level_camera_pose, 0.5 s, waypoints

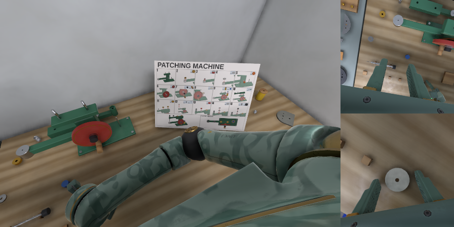R -220 579 55, -23 97 8, 33 0 94, 64. L -470 281 118, -9 98 19, 90 0 44, 36. Base. Head -26 52. Camera 602, 0 79 61, 100 0 0
R445645264477597508533500594064 L382570279491598519590500544036 B500500500 E500500

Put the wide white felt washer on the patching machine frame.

R445646264477597508533500594064
